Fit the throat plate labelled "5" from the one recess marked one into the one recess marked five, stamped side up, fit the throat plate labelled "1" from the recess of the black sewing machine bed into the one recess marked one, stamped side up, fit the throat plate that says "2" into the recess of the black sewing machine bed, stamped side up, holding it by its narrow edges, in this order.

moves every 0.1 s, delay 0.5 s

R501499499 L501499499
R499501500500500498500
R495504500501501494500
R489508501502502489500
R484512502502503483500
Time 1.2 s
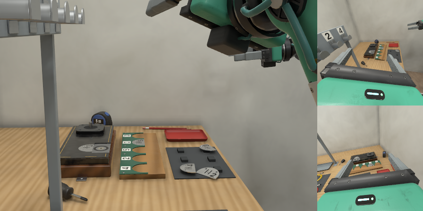C512 R551515520401511504504495600110e660576482 L508497376458515589587536535110e572570308

R478517503502504478500
R474521503502504473460
R469524504502505469500
R466526505502505466500
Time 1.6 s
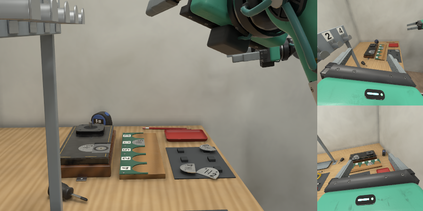C512 R548517520402520506505493600110e659574488 L509497376458515589587536535110e572570308

R463527505502505466500
R462528504501504467500
R465526503501503471500
R471521503500502478500
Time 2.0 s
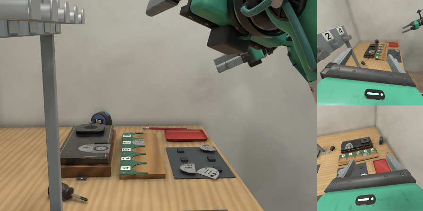C512 R536527522417554513507488599076e649562514 L508497376458515589587536535110e572570308

R474517502499501484500
R473517501498500486500e459474508
R468521500497499487500
R463524500496498488500
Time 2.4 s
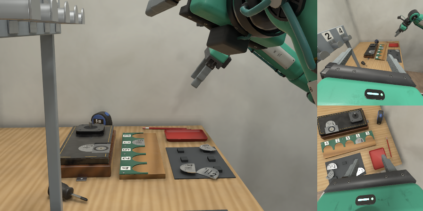C512 R520539524451585520506481598070e625536539 L508497376458515589587536535110e572570308

R457528498496496490500
R454530498496495491500
R456531497495494494500 L502499499
R463528497496494497500
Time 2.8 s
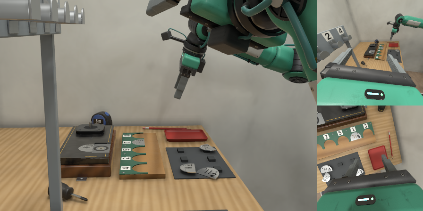C512 R508547526473594520504480598070e607525543 L509497376458515589587536535110e572570308

R472524497497495499500
R479521496497496499500
R487516496
R494509496
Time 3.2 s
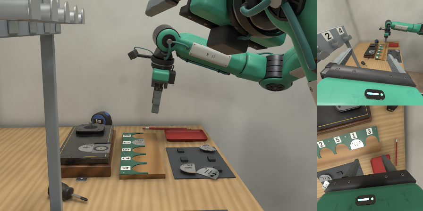C512 R490561527487598514497486599070e586531533 L508497376458515589587536535110e572570308

R498504497
hold
hold
hold
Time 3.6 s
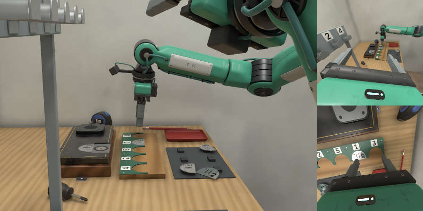C512 R481570527490599510492489599070e578534527 L508497376458515589587536535110e572570308

hold
L501499498
hold
hold
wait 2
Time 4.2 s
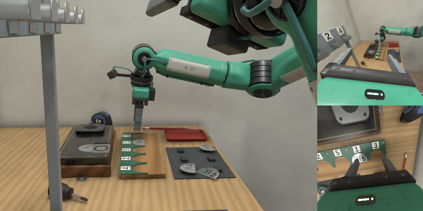C512 R481572527489599509492490599070e578534527 L508497376458515589587536535110e572570308

R501498498
R502497498
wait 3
R500503500e498505496
R499509500
R499514501501500501500
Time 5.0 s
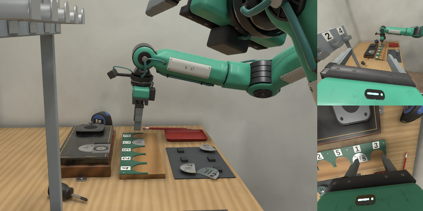C512 R481571526489599509492490599070e578534527 L508497376458515589587536535110e572570308

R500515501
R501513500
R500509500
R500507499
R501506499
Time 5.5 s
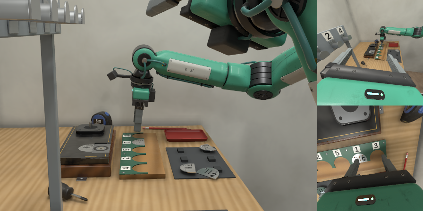C512 R480574527489599510492490599070e578536526 L508497376458515589587536535110e572570308

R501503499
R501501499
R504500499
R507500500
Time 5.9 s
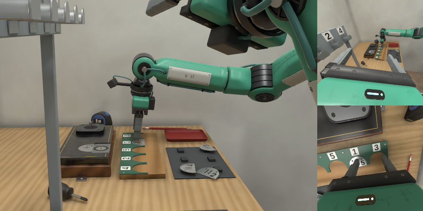C512 R480579527488599510492489599070e579537525 L508497376458515589587536535110e572570308

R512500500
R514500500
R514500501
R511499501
